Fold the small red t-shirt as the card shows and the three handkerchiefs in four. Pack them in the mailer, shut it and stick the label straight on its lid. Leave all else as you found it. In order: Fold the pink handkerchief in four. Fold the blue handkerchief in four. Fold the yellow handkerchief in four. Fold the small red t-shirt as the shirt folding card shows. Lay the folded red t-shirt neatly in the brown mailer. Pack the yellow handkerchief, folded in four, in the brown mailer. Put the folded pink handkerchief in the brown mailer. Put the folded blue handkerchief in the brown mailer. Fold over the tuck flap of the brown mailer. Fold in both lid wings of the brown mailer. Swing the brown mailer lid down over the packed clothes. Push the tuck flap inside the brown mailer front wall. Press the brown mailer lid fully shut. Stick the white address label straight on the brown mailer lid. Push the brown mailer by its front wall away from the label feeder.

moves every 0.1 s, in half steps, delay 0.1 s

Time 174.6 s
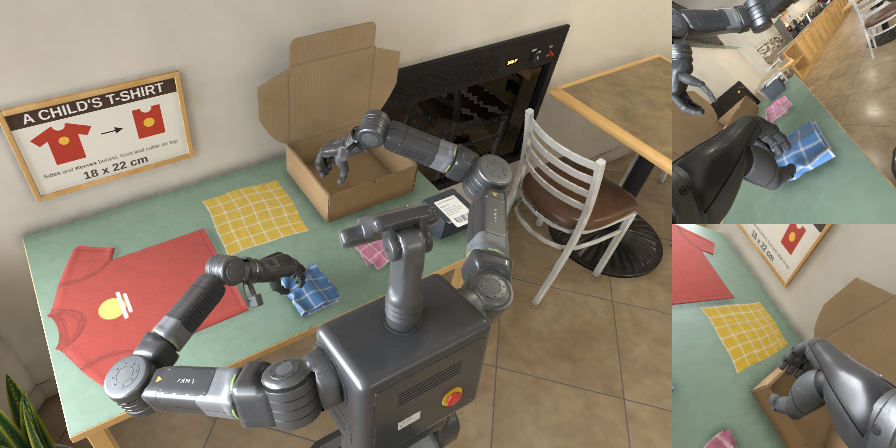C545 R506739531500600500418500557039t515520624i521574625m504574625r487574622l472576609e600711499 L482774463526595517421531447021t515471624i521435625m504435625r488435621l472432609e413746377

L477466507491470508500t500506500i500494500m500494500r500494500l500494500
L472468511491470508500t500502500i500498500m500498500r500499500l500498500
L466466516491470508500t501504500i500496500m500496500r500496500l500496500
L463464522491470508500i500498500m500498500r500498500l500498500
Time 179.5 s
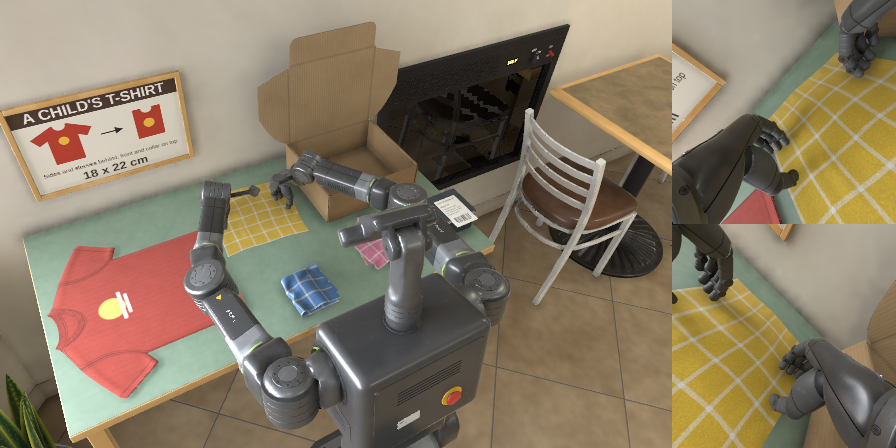C545 R469785553500600500436500576039t515520624i521574625m504574625r487574622l472576609e554731494 L427785531499600501531501405039t515480624i521426625m504426625r487426621l472423610e442735429

R502504496 L502504496
R502504499 L503504497
R502502499 L503502497
R502502496 L502502496
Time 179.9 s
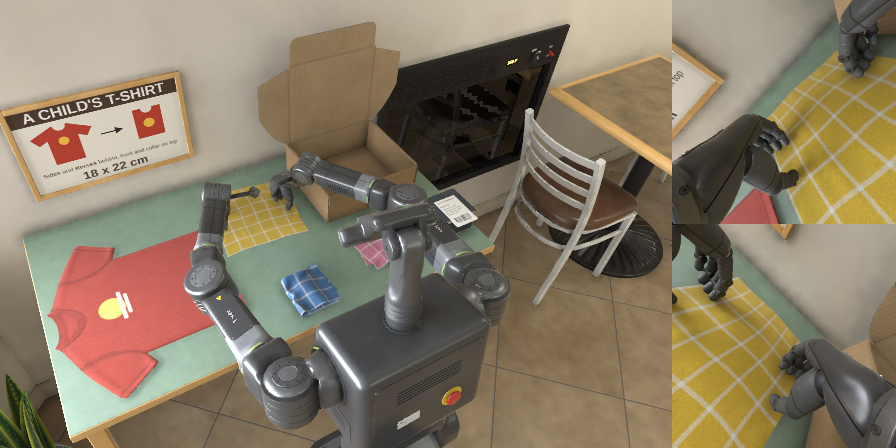C545 R469786553500600500436500576039t515520624i521574625m504574625r487574622l472576609e553732494 L427786531499600501531501405039t515480624i521426625m504426625r487426621l472423610e443736429

R503504497 L502504496
R503506497 L502506496
Lt500501500
R502506499 L500506497
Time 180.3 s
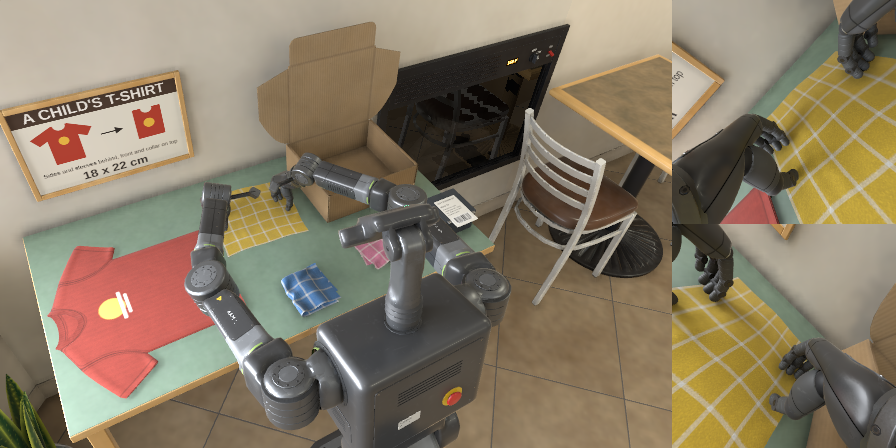C545 R469786553499600500435500576039t515520624i521574625m504574625r487574622l472576609e553732494 L427786531499600501531501405039t515479624i521426625m504426625r487426621l472423610e443736429

Rm500501500
hold
Lt500502501
Rt500504500i500496500m500496500r500495500l500494500 Lt500496500i500505500m500505500r500505500l501504500
hold
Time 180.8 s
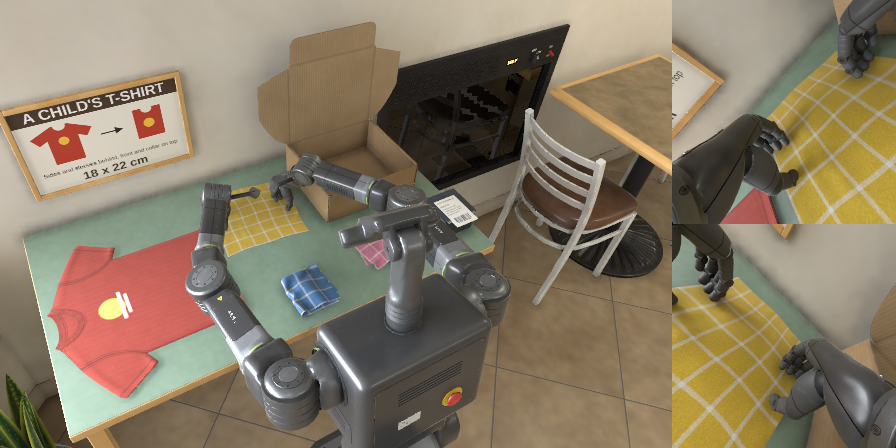C545 R469786553499600500436500576038t515520624i521573625m504573625r487573622l472575609e553732494 L427786531499600501530501405038t515479624i521427625m504427625r487427621l472424610e443736429

R500504497i500496500m500496500r500495500l500494500 L502506499t500495500i500505500m500505500r500505500l500504500
Rt500504500i500496500m500496500r500495500l500494500 L502504499i500505500m500505500r500505500l500504500
Rt500504500i500496500m500496500r500495500 Lt500496500i500505500m500505500l500504500
Ri500496500m500496500r500494500l501495500 Lt501496500i500505500m500505500r500505500l500505500
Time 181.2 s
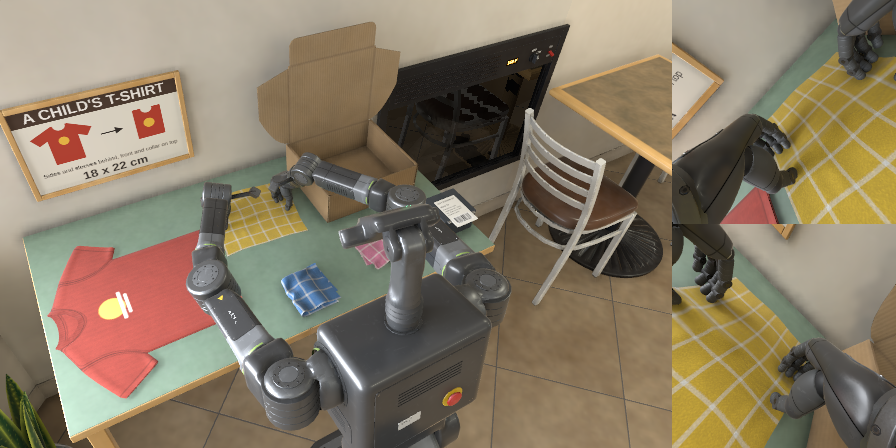C545 R469786553500600499436500576030t514523624i521568625m504568625r487566622l472566609e552732494 L428786531499600501530501405027t514476624i521434626m504434625r487433621l472430610e443736429

Rt501505500i500496500m500496500r500494500l501495500 Lt501495500i500506500m500505500r500505500l500505500
Ri500496500m500496500r500494500l500495500 Lt501495500i500506500m500505500r500505500l500506500
Rt501505500i500496500m500496500r500494500l500496500 Lt500495500i500506500m500505500r500505500l500506500
Rt500505500i500496500m500496500r500494500l500496500 Lt500495500i500506500m500505500r500505500l500506500
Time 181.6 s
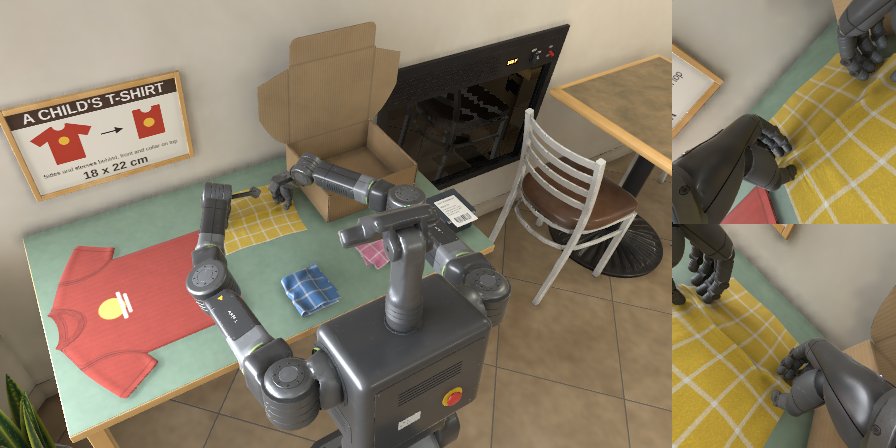C545 R469786553500600499435500576022t515526624i521563625m504563625r487558622l472561609e552732494 L428786531499600501530501405016t515471624i521440626m504440625r487439621l472437610e443736429

Rt500505500i500496500m500496500r500494500l500496500 L499506496t500495500i500506500m500505500r500505500l500506500
Rt500505500i500496500m500496500r500494500l500496500 Lt500495500i500506500m500505500r500505500l500506500
Rt500506500i500495500m500495500r500494500l500496500 Lt500495500i500507500m500505500r500505500l500506500
Rt500506500i500495500m500495500r500494500l500495500 Lt500494500i500507499m500505500r500505500l500506500
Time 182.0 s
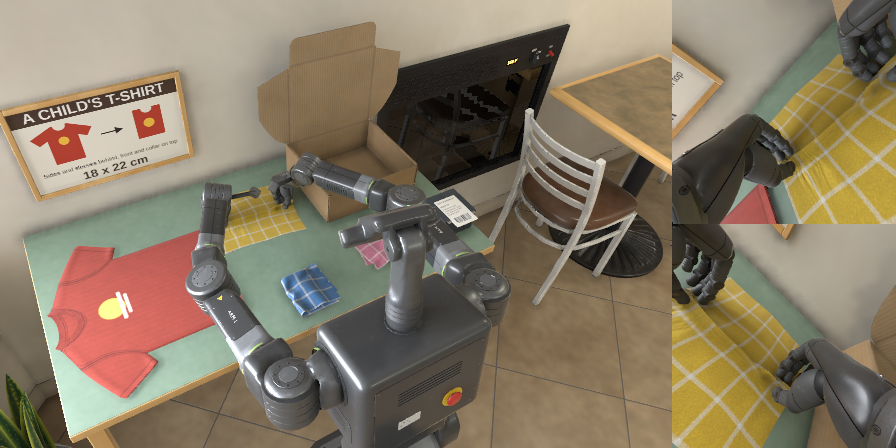C545 R469786553499600500435500576011t515531625i521558625m504558625r487551622l472556609e552732494 L428786531499600501530501405004t515466625i522447626m504446626r487446622l472445610e443736429

Rt500506500i500495500m500495500l500495500 Lt500494500i499506498m500506500r500505500l501506499
Rt500506500i500495500m500495500l500495500 Lt500493500m500506500r500505500
Rt500507500i500495500m500495500 Lt500492499r500504500
Rt500503499i500494499m500494499 L499506498t501491497i500504498m500502498l500501500
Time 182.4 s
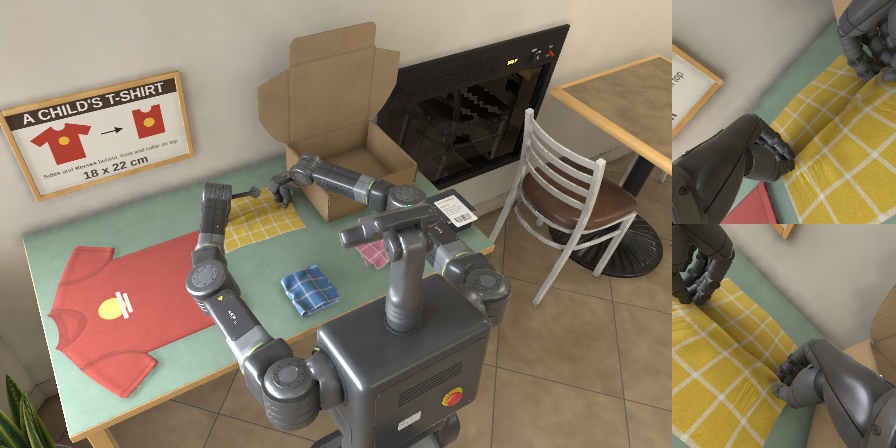C545 R469786553499600500435500576003t515535626i521553626m504553626r487547622l472550609e552732494 L428786531499600501530501405000t515463626i521450625m504451626r487452622l473450609e443736429

Ri500494498m500493499 Lt501485495i499508497m501504497
Rt500508498i499497499m500499499 L499506496t502481493i499511496m501505497
Rt501514496i499495498m501499498
Rt502520494i499492497m501498498 L499504496
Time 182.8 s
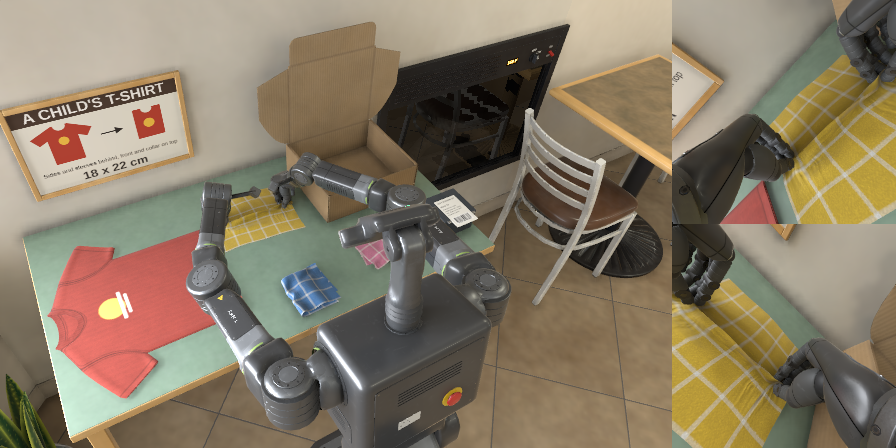C545 R469786553499600500435500576000t515538625i521551626m504550625r487547622l472549609e552732494 L428786531500600501530501405000t515460625i522451625m504451626r487453622l472451609e443736429

R504504499
R503504497
L500504497
hold
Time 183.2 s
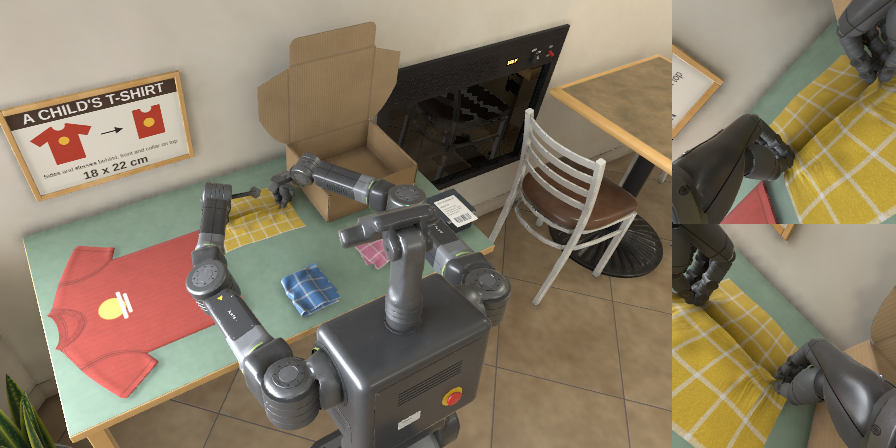C545 R469786553499600500436500576000t515539625i522552626m504551625r487547622l472549609e553732494 L428786531499600501530501405000t515459624i522452625m504452625r487453622l472451609e443736429

R500504497 L502506496
hold
R500506497 L502506496
L503506497
R502506496
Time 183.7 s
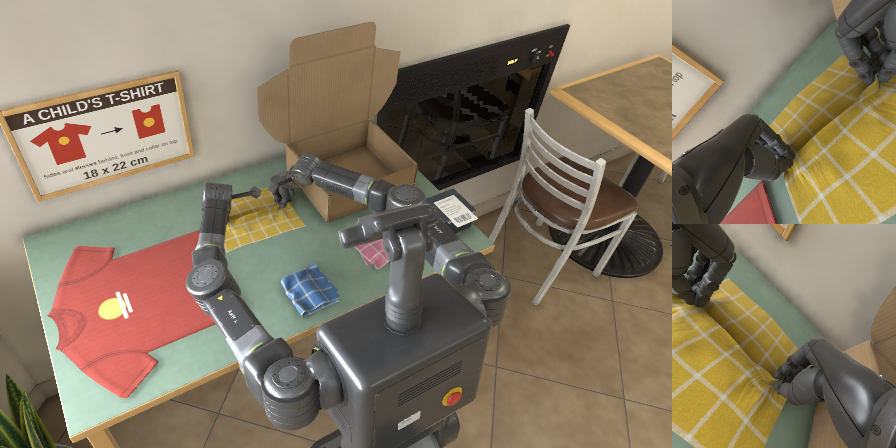C545 R468786553499600500436500576000t515539625i522552626m504551625r487547622l472549609e552732494 L428786531499600501530501405000t515459624i522452625m504452625r487453622l472451609e444736429

R499506496
L503506497
hold
hold
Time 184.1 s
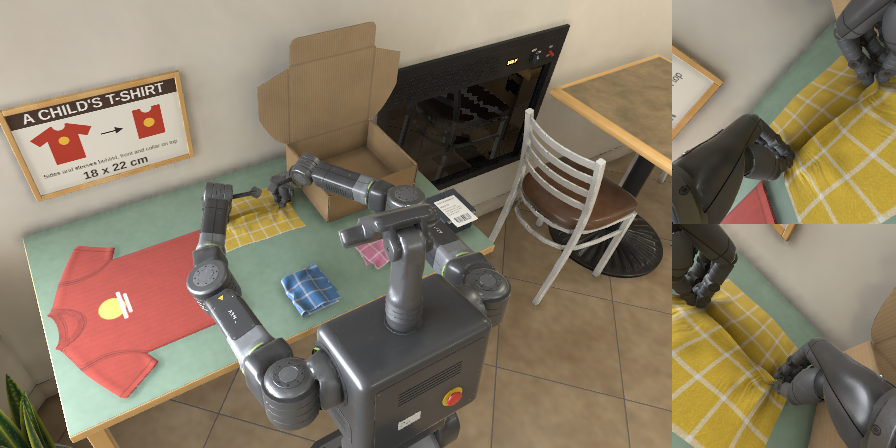C545 R468786552499600500436500576000t515539625i522552626m504551625r487547622l472549609e552732494 L428786531499600501531501405000t515459624i522452625m504452625r487453622l472451609e444736429

hold
L502504499
R502504496
hold
hold
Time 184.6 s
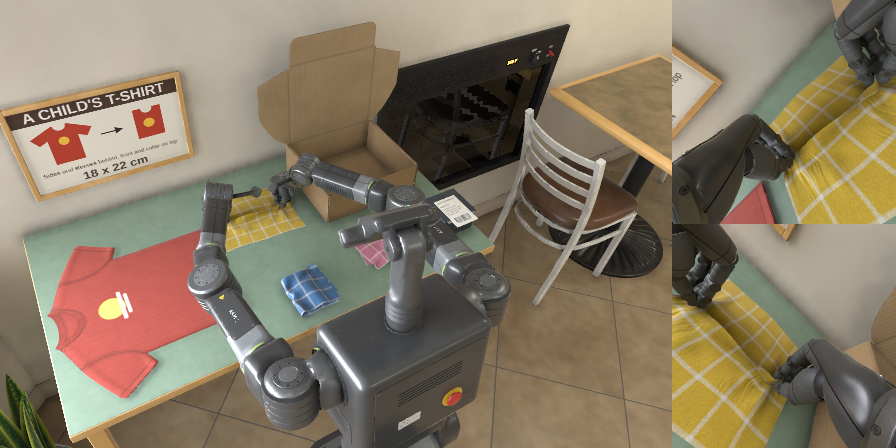C545 R468786552499600500436500576000t515539625i522552626m504551625r487547622l472549609e552732494 L428786532499600501531501405000t515459624i522452625m504452625r487453622l472451609e444736430

R502498496 L503498495
R502490496 L503490495
R502480496 L503480495
R502472496 L503474492500500500500
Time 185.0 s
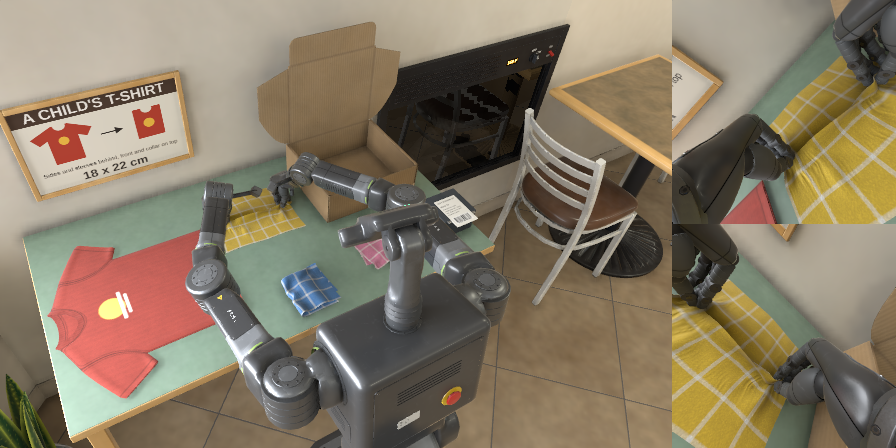C545 R468785552500600500435500576000t515539625i522552626m504551625r487547622l472549609e553731494 L429785531499600500531501405000t515458624i522452625m504452626r487453622l472451609e443735429

R503472495 L503474492
R503478495 L503478495
hold
L502496496
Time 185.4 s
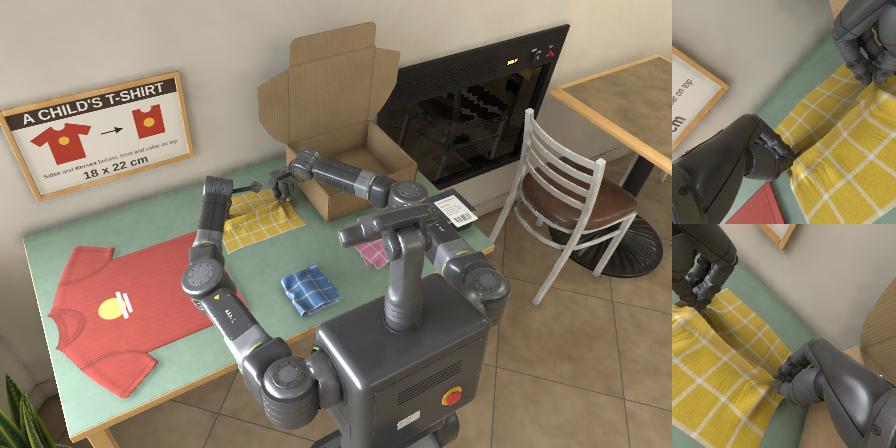C545 R468780552499600500436500576000t515539625i522552626m504551625r487547622l472549609e554729495 L429780531499600501531501405000t515458624i522452625m504452626r487453622l472451609e442734428

hold
hold
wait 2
R502488496 L505490496
R503480495503502500500 L505480493
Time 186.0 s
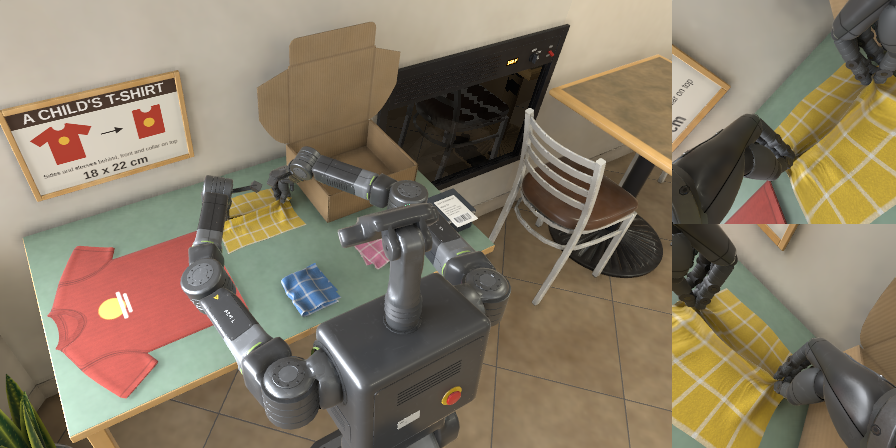C545 R468781552500600500436500576000t515539625i522552626m504551625r487547622l472549609e554729495 L429780530499600500531500405000t515458624i522452625m504452626r487453622l472451609e441734428

R505472493 L505472493503500500500
R503470492503500500500 L505470490
R505466490503498500500 L506466489501500502500
R506466489504498502500 L508464488503498503500
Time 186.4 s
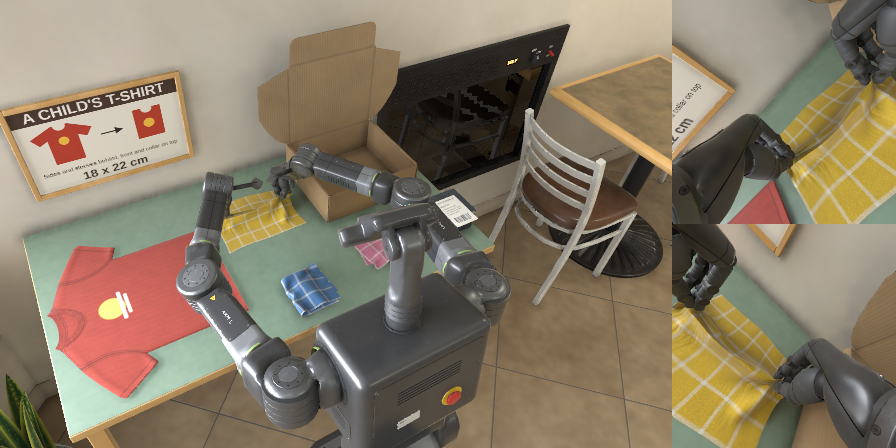C545 R469775551499600502436498577000t515539625i522552626m504551625r487547622l472549609e556726496 L430775529499600501530502405000t515458624i522452625m504452626r487453622l472451609e438732426

R508462488 L509464486
R508462485503500503500 L510464484503500500500
R510462484 L511462482503500500500
R511464482504498502500e519480507 L513462481504500502500
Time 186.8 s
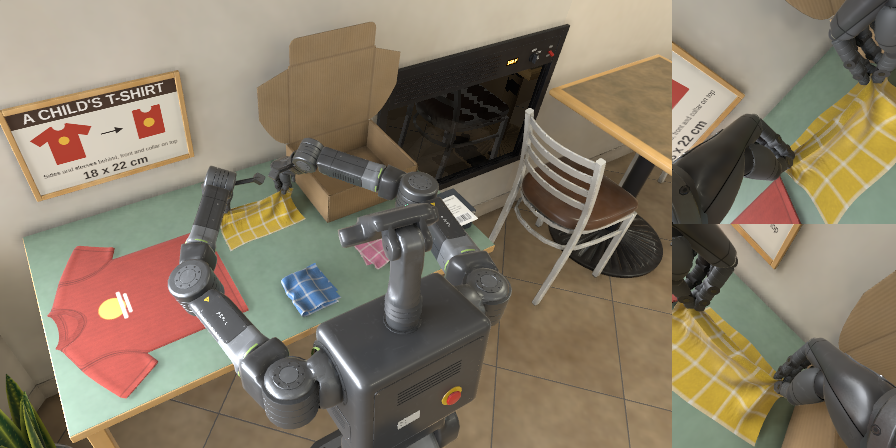C545 R470768549498600504436496576000t515539625i522552626m504551625r487547622l472549609e561723498 L431768527498600504531504405000t515458624i522452625m504452626r487453622l472451609e434730423

R511464482 L511464480
R511468480503498500500 L513468478503500503500e484486485
R512468477503500503500 L513470478504500502500e484484488
R514470477503500503500 L514470477
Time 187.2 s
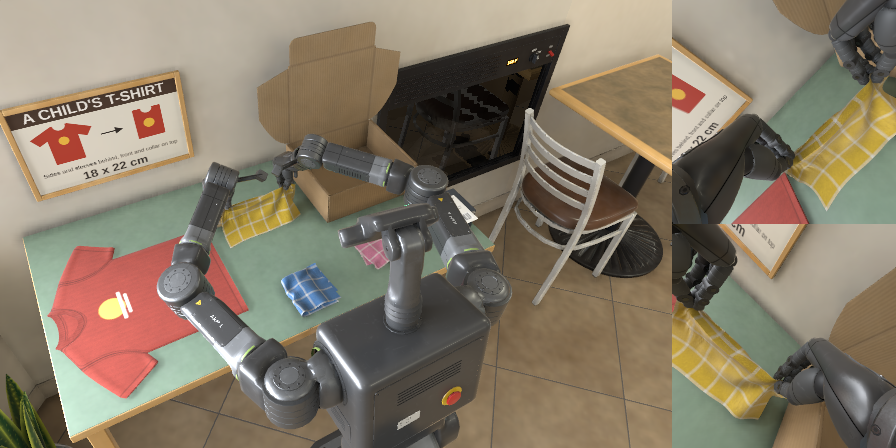C545 R472761545497600507435493575000t515539625i522552626m504551625r487547622l472549609e566719499 L434761523496600506531507405000t515458624i522452625m504452626r487453622l472451609e430727419

R513474478503498500500 L513474478501500502500
R511478480503498500500 L511478480501500502500
R511482482 L510482481501500502500
R510484484501500502500 L510482484503500500500
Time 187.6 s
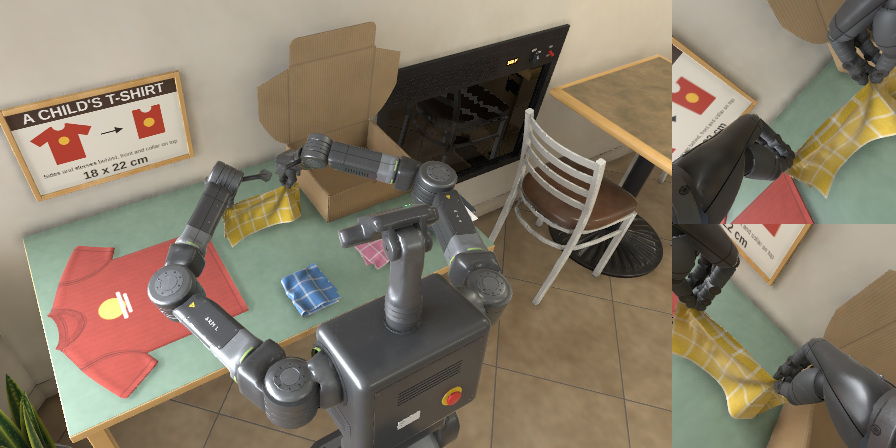C545 R474756541496600509434491575000t515539625i522552626m504551625r487547622l472549609e570717500 L436756519495600508531509405000t515458624i522452625m504452626r487453622l472451609e427725416

R506490489 L506488489
hold
R502498499
hold
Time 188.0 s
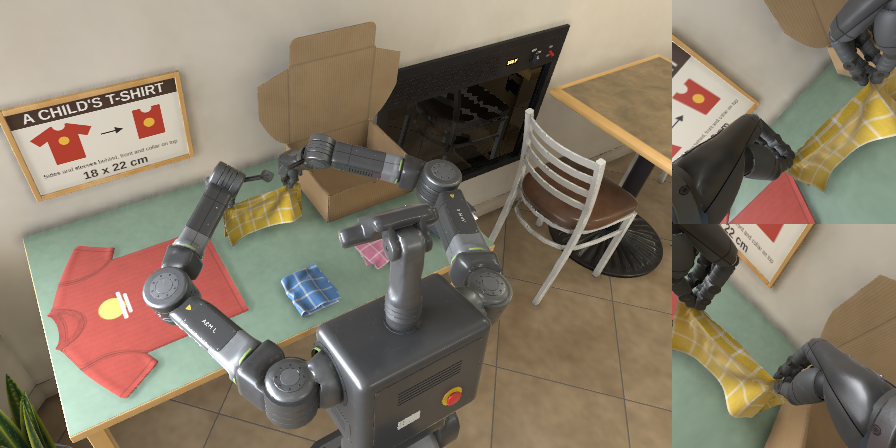C545 R475754539495599509434490575000t515539625i522552626m504551625r487547622l472549609e571716500 L437754517495599509531510406000t515458624i522452625m504452626r487453622l472451609e426725415

hold
L503498497
hold
hold
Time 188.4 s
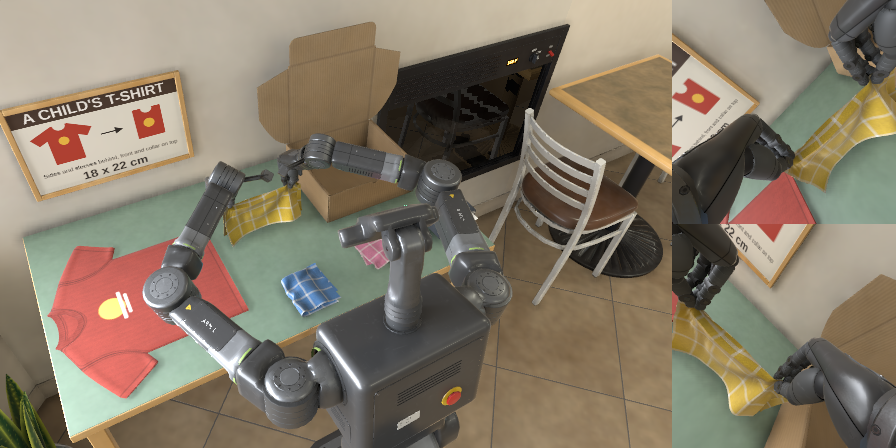C545 R475754539495599509434490575000t515539625i522552626m504551625r487547622l472549609e571716500 L437754517495599509531510406000t515458624i522452625m504452626r487453622l472451609e427725415

hold
hold
R505504493504498502500 L505504493503500503500
R508512488507498505500 L508512488507500505500
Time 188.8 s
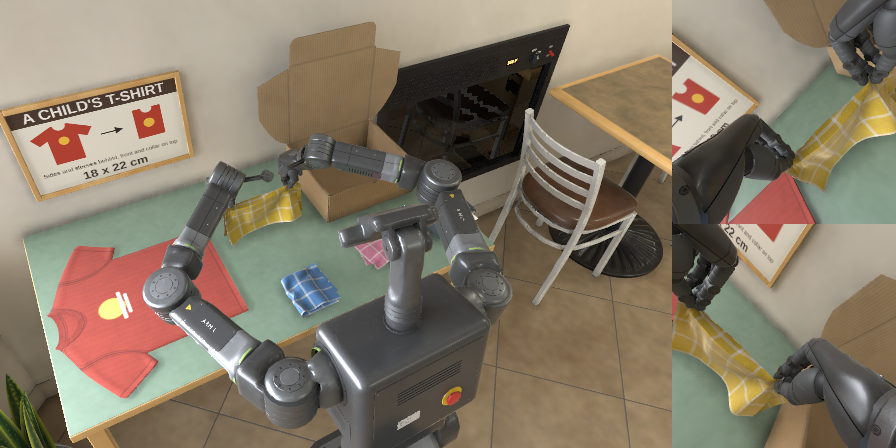C545 R475754539495599509434490575000t515539625i522552626m504551625r487547622l472549609e572717500 L437754517495599509531510406000t515458624i522452625m504452626r487453622l472451609e426726414

R511518485508498506500 L508518482508500506500
R511518482508498506500 L511518480508502506500
R513520478508498506500 L514518477510502505500
R514520477510498505500e524510503 L515520474510502505500
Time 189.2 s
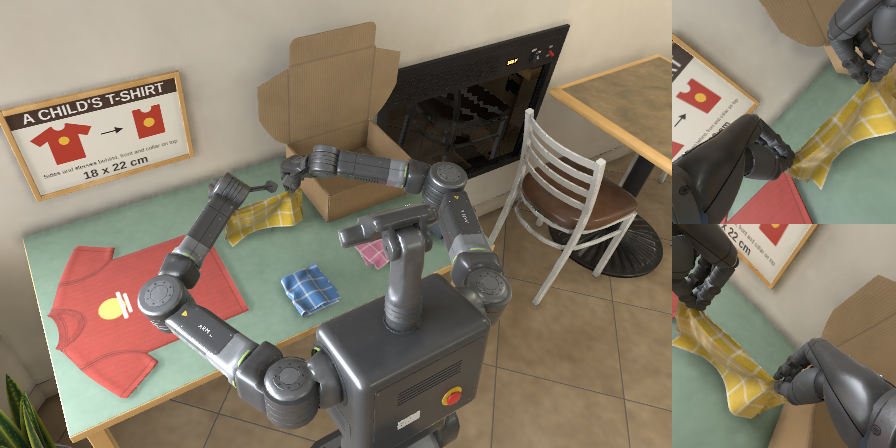C545 R477758536491598515434483573000t515539625i522552626m504551625r487547622l472549609e578720501 L439758514491598515530517406000t515458624i522452625m504452626r487453622l472451609e423729409

R516520473510498505500e524510503 L515520471510500505500
R518520469508500506500e525512502 L519520470510500505500
R521520466507500505500 L519520467507500505500
R521520466508500503500 L521520466507500505500
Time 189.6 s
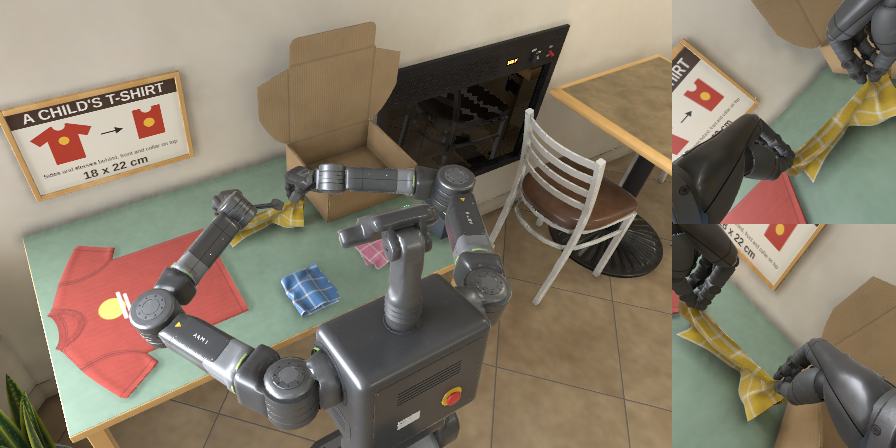C545 R481763531487597522434475571000t515540625i522552626m504551625r487547622l472549609e584722502 L442763508487597522529525408000t515458624i522452625m504452626r487453622l472451609e420734404

R521524466508500503500 L521524466507500505500
R519528467507500505500 L519526467507500505500
R518528469505500503500 L518528469505500503500
R518530469505500503500 L518530469505500503500e493518480
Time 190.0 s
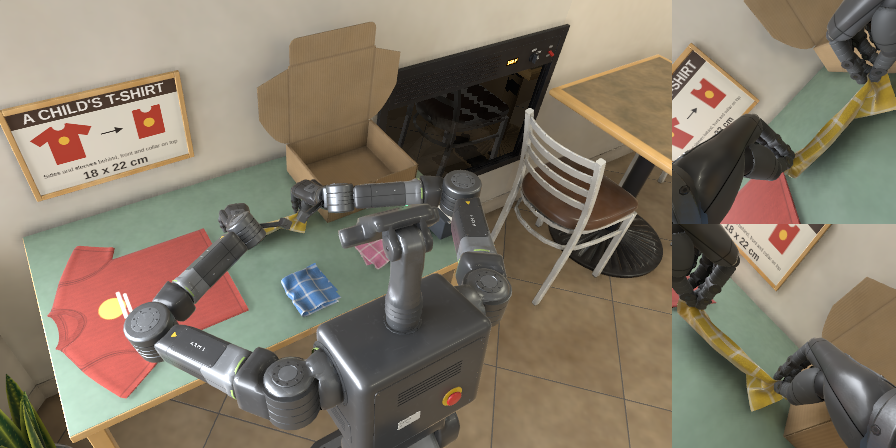C545 R485769524484595527435469569000t515540625i522552626m504551625r487547622l472549609e588727502 L446769502484595527528531409000t515458624i522452625m504452626r487453622l472451609e418739399

R519530470505500503500 L519530470505500503500e494518481
R518528471505500503500 L518530471505500503500e497520484
R516526473505500503500 L518528471505500503500
R516524473 L518524471
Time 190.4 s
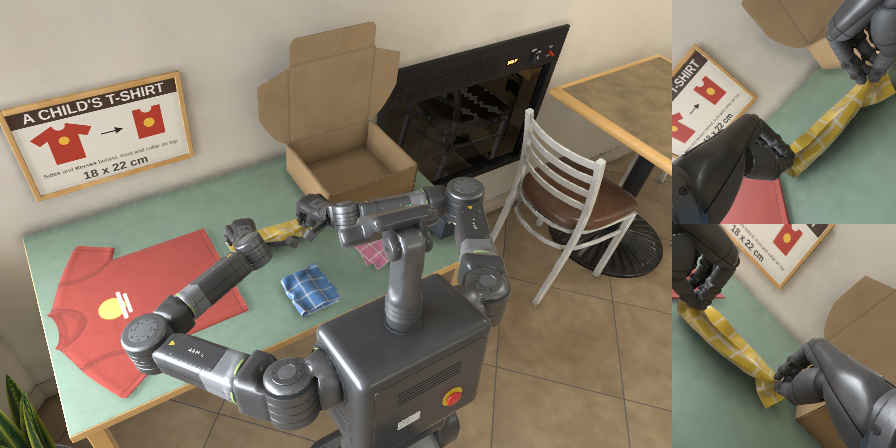C545 R488775518481593531436465568000t515540625i522552626m504551625r487547622l472549609e591732501 L450775495481593531527535410000t515458624i522452625m504452626r487453622l472451609e417743395

R516522473501500502500 L516520473501500502500
R516520473e506510498 L515520474
R515518474 L513518475
R513512478 L513514478
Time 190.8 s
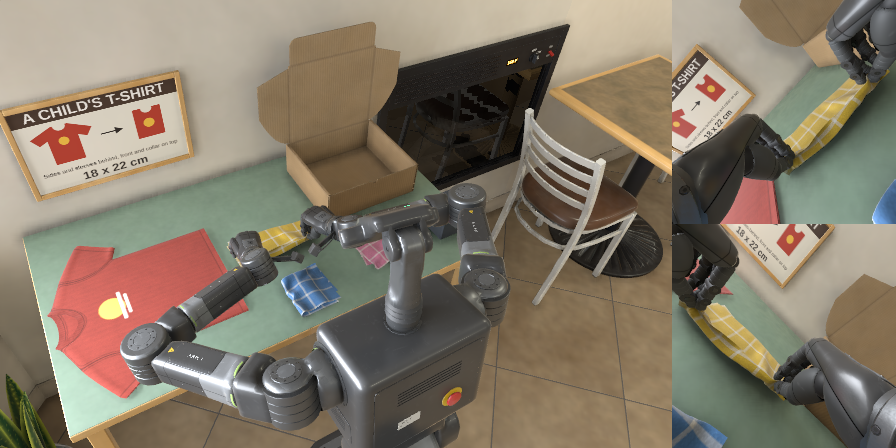C545 R491780513481593532436463567000t515540625i522552626m504551625r487547622l472549609e593735501 L453780490481593532527536411000t515458624i522452625m504452626r487453622l472451609e417746392

R513512481 L513510481
R510510484 L511508482
R506506489 L506504489
hold
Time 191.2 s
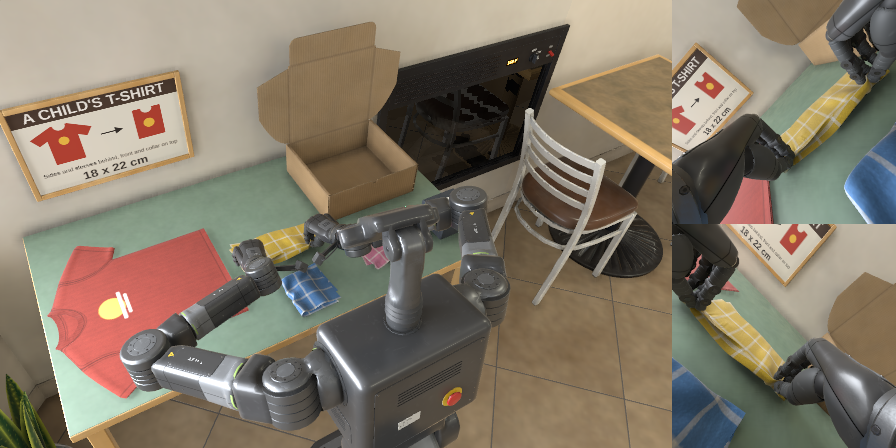C545 R493783509481593532436463568000t515540625i522552626m504551625r487547622l472549609e594737500 L455783486481593532527536411000t515458624i522452625m504452626r487453622l472451609e417748390

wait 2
L502498499
hold
L500500500
R500498500
hold
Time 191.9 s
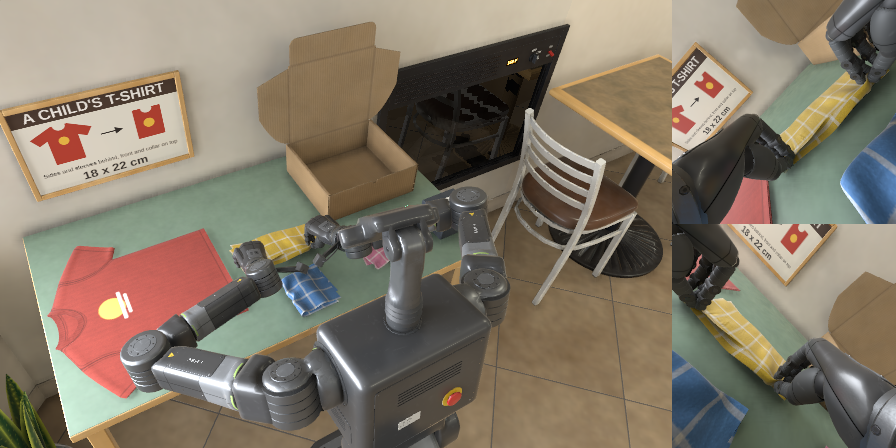C545 R494783509481593532436463568000t515540625i522552626m504551625r487547622l472549609e594737500 L455783486481593532527536411000t515458624i522452625m504452626r487453622l472451609e417748390

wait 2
Rt501514495i498492497m500498499r500501500l500501500 Lt502488495i498506497m500503498r500499500l500499500
Rt500505497i499499498m500503499r500507500l499506501 Lt501497498i499498500m500496499r500493500l499494501
Rt500496499i499507499m500509500r500511500l500513501 Lt501507500i500490501m500489500r500490500l499487501
Rt500492500i500512500m500511500r500513500l500514500 Lt502510501i501486501m500487501r500487500l500488500
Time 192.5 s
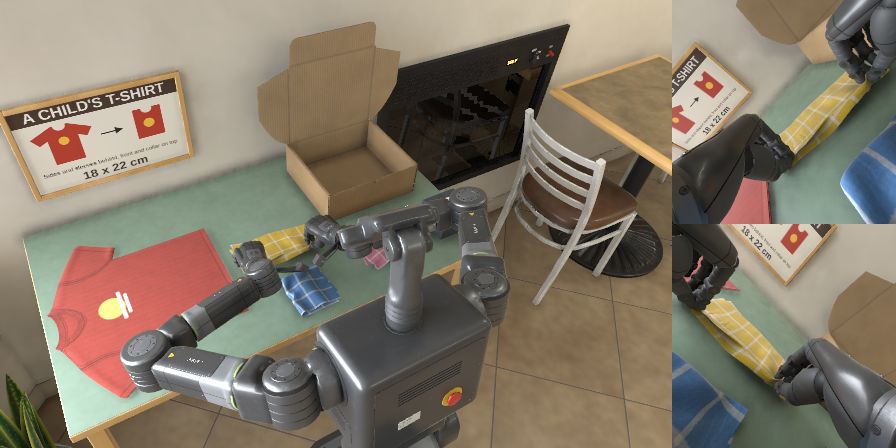C545 R493783509481593532436463568000t515540624i521554625m504554625r487553622l471555610e594737500 L455783486481593532527536411000t513460624i521450626m504447625r487447621l472445610e417748390

Rt500490501i500510500r500510500 Lr500492500l501491500
Rt500494500i500504500l501504499 Li499493500r500494500
Rt500498500l501501500 Lm500498500l500498500
hold
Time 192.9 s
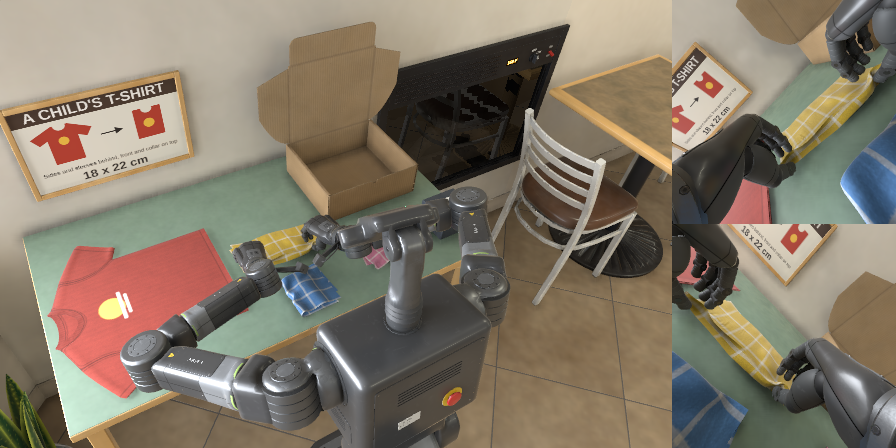C545 R493783509481593532436463568017t515531624i521562625m504562625r487563622l472565609e594737500 L455783486481593532527536411016t515469625i521438626m504438626r487437622l472436610e417748390

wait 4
R502496496i500501500m500501500r500501500l500501500 L502496496t500501500i500499500m500499500r500499500l500499500
R503494495t500498500i500502500m500502500r500502500l500502500 L503494495i500498500l500498500
R505492493 L505492493t500502500m500498500r500498500l500498500
R505492493t500497500i500503500m500503500r500503500l500503500 L506490492
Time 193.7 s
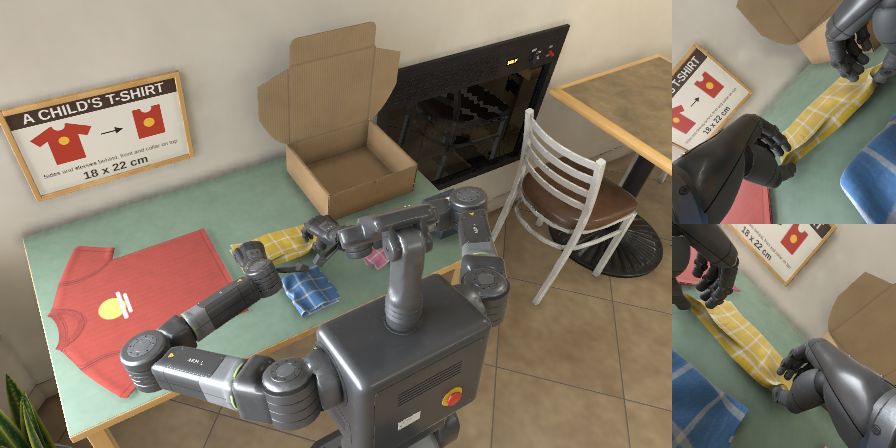C545 R494782509481593532436463568019t515530624i521564625m504564625r487564622l472566609e595737500 L456783486481593532527536411018t515470625i521436626m504436626r487436622l472434610e417748390

R505488493 L505488493t500503500i500498500m500498500r500498500l500498500
R503486495t500497500i500503500m500503500r500503500l500503500 L503484495t500501500
R503482495499500498500 L502482496497502500500t500503500i500497500m500497500r500497500l500497500
R503478495495500497500t500498500i500502500m500502500r500502500l500502500 L500480497494506500500t500501500i500499500m500499500r500499500l501498500
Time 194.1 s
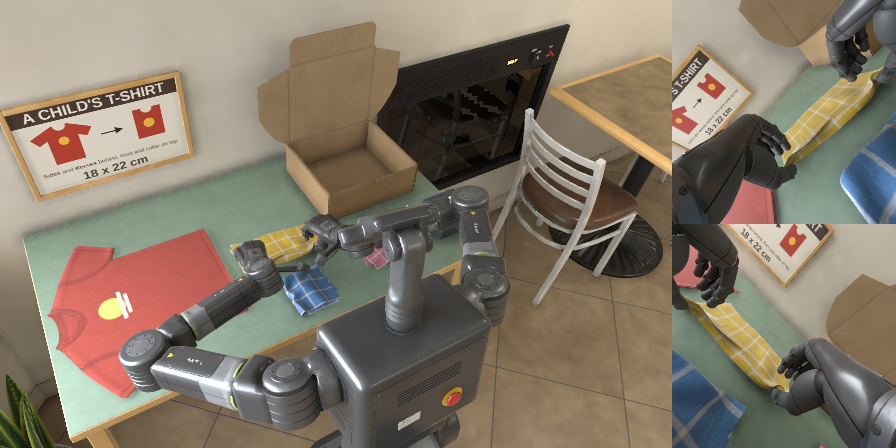C545 R495780508481593532436464568026t515527624i521567625m504567625r487568622l472569609e595735500 L456780485481593531526536410023t515472625i521434626m504434626r487434622l472432610e416746390

R504468499490500495500 L500474500490510498500t500503500i500498500m500498500r500498500l501497500e491468502
R508460503489502494500t500498500i500502500m500502500r500502500l500502500e503462503 L501468504486512496500t500501500l500499500
R512454505488502492500 L502464506485514495500t500503500i500497500m500497500r500497500l500498500
R517450507486502491500t501498500i500502500m500502500r500502500l500502500 L502464506485516495500t500501500i500499500m500499500r500499500
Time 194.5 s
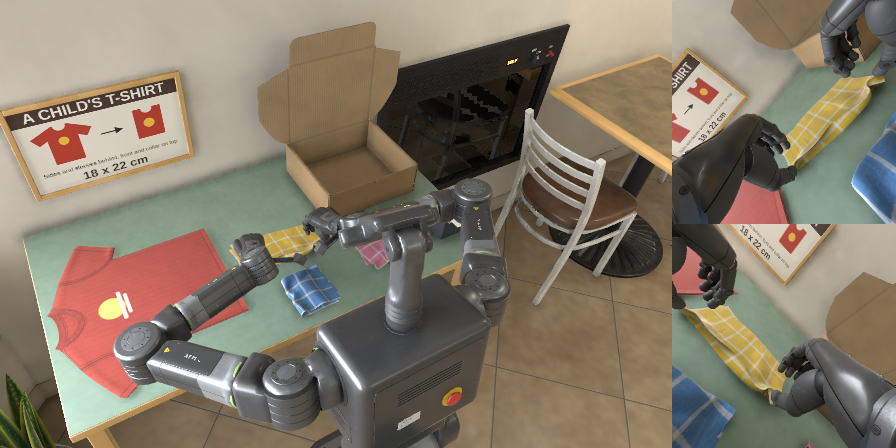C545 R496773508485596525435472571029t514525624i521569625m504569625r487570622l472571609e596728501 L456774485486596524519527406027t515474625i521432626m504432626r487431622l472429610e415739391

R519450507486500491500l500502500 L501468507485520495500t500503500i500498500m500498500r500498500l500498500
R519452507489500494500t500498500i500502500m500502500r500502500l500502500 L501472507486524496500t500501500
R523454509490498495500t500498500 L501476507489530499500t500502500i500498500m500498500r500498500l500498500
R529454509490498495500t500497500i500502500m500502500r501502500l500502500 L502476509492534499500
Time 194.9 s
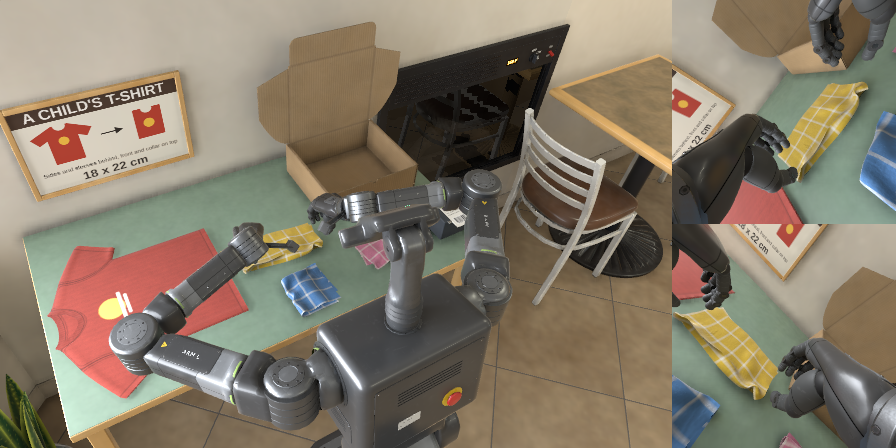C545 R501763509491598516434482573033t515523624i521571625m504571625r487572622l472573609e600722501 L457769487491598516502516401031t515476625i521430626m504430626r487429622l472427610e414733392

R535454512492496494500t500498500 L502476511490534498500t500502500i500499500m500499500r500499500l500498500
R537454515493496495500t500498500i500502500m500502500r500502500l500502500 L503478513490534498500i500499500m500499500r500499500
R541456517493498495500i500501500e536474490 L505480515492534499500t500502500i500499500m500499500r500499500
R543460516493498495500t500498500i500502500m500502500l500502500 L503482516493532498500i500499500m500499500r500499500
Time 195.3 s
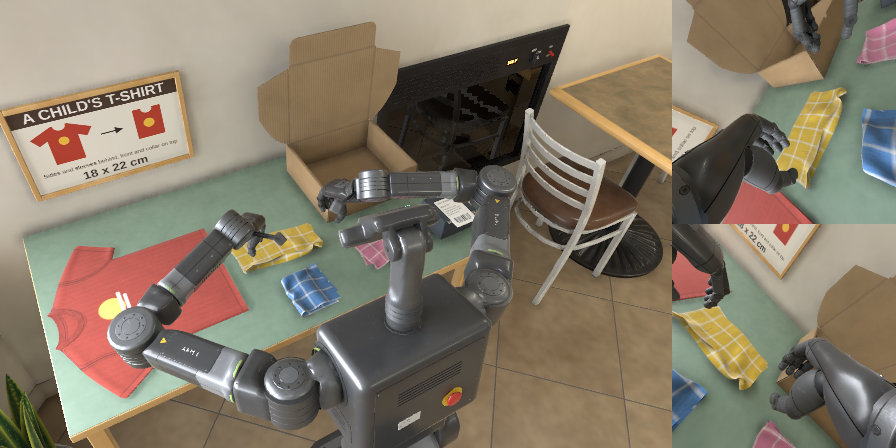C545 R509754513494599510431489572038t515521624i521573625m504573625r487574622l472575609e607717499 L458764490496599511477509403034t515478625i521429626m504428626r487428622l472426610e414730394

R544462517493498495500i500501500m500501500 L502484514493530498500i500499500m500499500r500499500l500499500
R544464517493498495500t500498500i500501500m500501500r500501500l500502500 L503486513492530499500t500501500i500498500m500498500r500498500
R545464519493498495500i500501500 L505486515493528501500r500499500l500499500
R544466517495498497500m500501500r500502500 L505488515494526500500t500501500r500499500l500499500
